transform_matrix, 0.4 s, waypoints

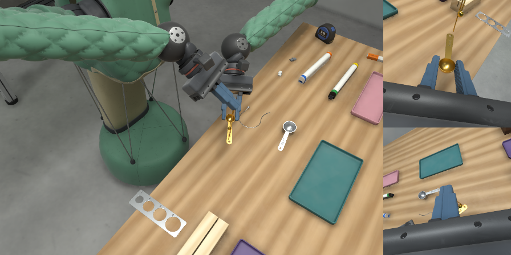R 677 -194 230, 77 22 -60, 11 -97 -21, 0. L 634 -123 88, 50 -68 -54, -81 -59 0, 27. Camera 933 -642 782, -40 47 -79, 75 66 1
right matrix: 0.632 0.113 0.767 0.677 -0.093 -0.971 0.220 -0.194 0.770 -0.211 -0.603 0.230; gripper: 0.000
left matrix: 0.312 -0.811 0.495 0.634 -0.437 -0.585 -0.683 -0.123 0.844 -0.003 -0.537 0.088; gripper: 0.027

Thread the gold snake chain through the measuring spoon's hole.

right matrix: 0.632 0.114 0.767 0.677 -0.093 -0.971 0.221 -0.194 0.769 -0.211 -0.603 0.230
left matrix: 0.312 -0.811 0.495 0.634 -0.436 -0.586 -0.683 -0.123 0.844 -0.003 -0.536 0.088; gripper: 0.000
